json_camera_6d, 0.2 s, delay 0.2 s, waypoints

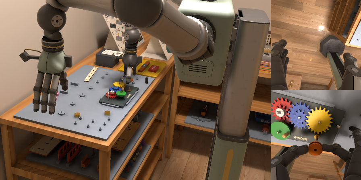R -32 -49 1768, -6 89 44, 4 -44 90, 26, tips 0 -25 129, 23 87 140, 0 20 131, -23 87 140. L -237 18 1041, -6 90 43, 21 -41 89, 126, tips 0 76 145, 23 -74 147, 0 -74 147, -23 -74 147. Base. Camera 806, 6 -90 -43
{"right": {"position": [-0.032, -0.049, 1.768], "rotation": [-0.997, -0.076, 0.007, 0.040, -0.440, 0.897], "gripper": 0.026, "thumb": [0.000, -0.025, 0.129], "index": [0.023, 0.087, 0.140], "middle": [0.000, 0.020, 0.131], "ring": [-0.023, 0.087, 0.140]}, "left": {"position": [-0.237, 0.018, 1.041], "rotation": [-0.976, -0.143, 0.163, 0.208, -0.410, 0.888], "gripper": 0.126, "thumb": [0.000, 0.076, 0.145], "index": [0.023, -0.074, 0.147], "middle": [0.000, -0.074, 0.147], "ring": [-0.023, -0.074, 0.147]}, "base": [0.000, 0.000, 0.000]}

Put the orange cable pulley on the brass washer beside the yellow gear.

{"right": {"position": [-0.027, -0.026, 1.786], "rotation": [-0.998, -0.068, -0.004, 0.026, -0.441, 0.897], "gripper": 0.012, "thumb": [0.000, -0.022, 0.128], "index": [0.023, 0.087, 0.141], "middle": [0.000, 0.015, 0.129], "ring": [-0.023, 0.088, 0.140]}, "left": {"position": [-0.237, 0.018, 1.041], "rotation": [-0.976, -0.143, 0.163, 0.209, -0.410, 0.888], "gripper": 0.126, "thumb": [0.000, 0.076, 0.145], "index": [0.023, -0.074, 0.147], "middle": [0.000, -0.074, 0.147], "ring": [-0.023, -0.074, 0.147]}, "base": [0.000, 0.000, 0.000]}
